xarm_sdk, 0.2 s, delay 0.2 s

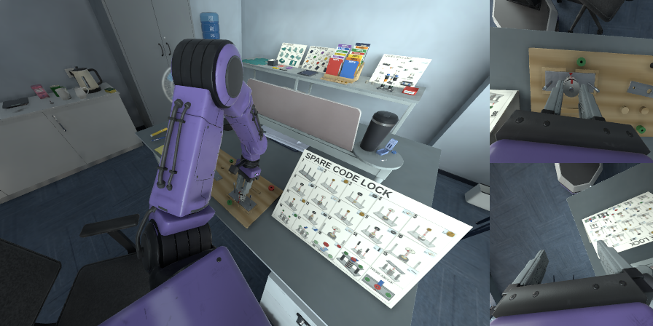R 461 -165 462, 0 0 -100, 0 100 0, 94. L 339 445 86, -25 -2 -97, -8 100 0, 31. Base. Head 56 42. Camera 97 69 627, 42 62 -67, 83 -56 0
right.set_servo_cartesian([460.9, -164.7, 461.5, 180.0, 0.1, 180.0])
right.set_gripper_position(850)
left.set_servo_cartesian([338.7, 445.4, 86.0, 179.9, -14.6, -175.6])
left.set_gripper_position(278)
base.move(0.0, 0.0, 0.0)
head.move(56.1, 41.9)

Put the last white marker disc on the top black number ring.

right.set_servo_cartesian([461.1, -164.3, 461.5, 180.0, 0.1, 180.0])
left.set_servo_cartesian([338.9, 445.5, 80.1, 180.0, -14.7, -175.7])
left.set_gripper_position(244)
